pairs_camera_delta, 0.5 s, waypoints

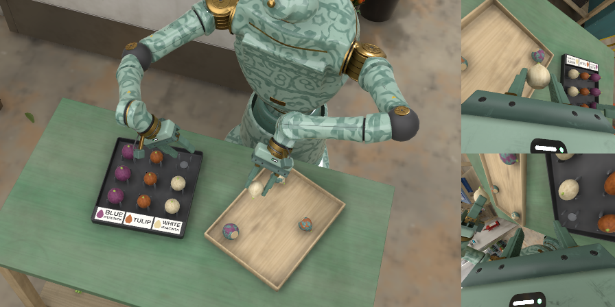R -142 -7 1871, 62 49 61, -76 21 62, 60. L 73 97 1818, -45 82 35, -89 -43 -15, 43. Base. Camera 1739, 3 -53 -85

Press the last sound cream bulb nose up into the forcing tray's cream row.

R: position x=+57 y=+17 z=-41 rotation rx=+12.0 ry=+19.6 rz=-18.3 | L: position x=-51 y=-61 z=+12 rotation rx=-7.3 ry=+6.6 rz=+29.8 grip=-7 | base forward=+0 left=+0 turn_left=+0.0
